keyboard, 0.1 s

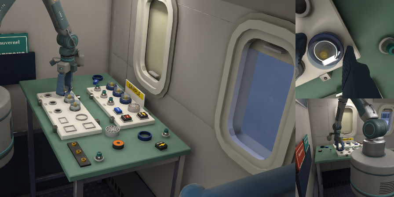R -330 718 1623, 0 100 0, 29 0 96, 64. Base. Camera 755, 4 41 91, 100 -9 0

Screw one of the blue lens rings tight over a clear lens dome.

> a7 s2 q12
